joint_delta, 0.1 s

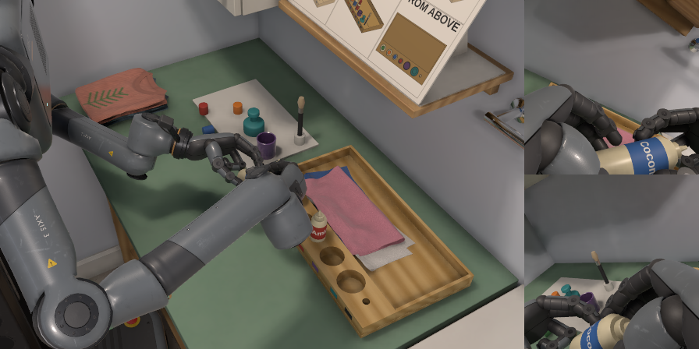R joints 8 50 -20 108 103 -54 6, 480 -120 181, -38 75 -54, 89 45 0, 28, tips 16 23 124, 25 68 125, 6 67 125, -13 42 57. L joints -12 13 -48 102 -61 -24 143, 463 -80 162, 42 -84 -35, -89 -45 0, 36, tips 16 -19 124, 26 -71 124, 6 -71 125, -14 -43 57. Torso joints 743. Camera 261 -930 991, 19 70 -69, 96 -27 -1

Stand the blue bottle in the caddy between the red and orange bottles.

R500500500500500500500485t501516497i499492498m500491497r500500500 L500500500500500500500519t501509500i501488500m500489500r500501505
